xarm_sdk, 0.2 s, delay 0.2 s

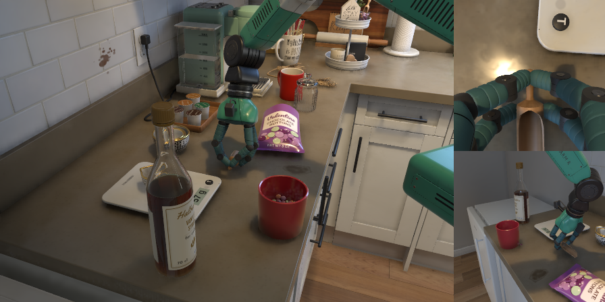R 495 335 947, -29 24 -93, 64 77 0, 0, tips 19 -4 144, 18 7 144, -18 18 146, -18 -17 146. Camera -212 669 1419, 79 -36 -49, -41 -91 0
arm.set_servo_cartesian([495.0, 334.7, 946.6, 179.8, -22.1, 140.4])
arm.set_gripper_position(0)
arm.move_thumb(18.8, -4.4, 144.3)
arm.move_index(18.4, 7.2, 144.0)
arm.move_middle(-18.4, 18.4, 146.0)
arm.move_ring(-18.4, -17.5, 146.0)

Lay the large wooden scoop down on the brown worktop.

arm.set_servo_cartesian([494.2, 334.5, 933.4, 179.7, -21.8, 140.4])
arm.move_thumb(18.7, 1.7, 141.2)
arm.move_index(18.4, -2.2, 140.2)
arm.move_middle(-18.4, 2.8, 140.3)
arm.move_ring(-18.4, -3.2, 140.4)
